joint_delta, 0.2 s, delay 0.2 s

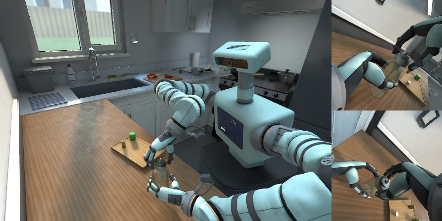R joints 117 18 -70 88 106 -115 128, 472 141 133, 0 0 -100, 100 7 0, 45, tips 13 10 104, 20 68 105, 5 68 105. L joints -55 138 35 120 83 48 72, 472 149 79, 0 -99 -17, -100 0 0, 48, tips 13 -9 104, 18 -69 105, 3 -70 105. Torso joints 187. Base. Camera 585 565 525, -26 -87 -42, -96 28 2

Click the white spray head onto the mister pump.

R533532524504535489479499t500501500i500501500m500500500 L499500500500502499498485t501465491i499523495m500514497 B500500500
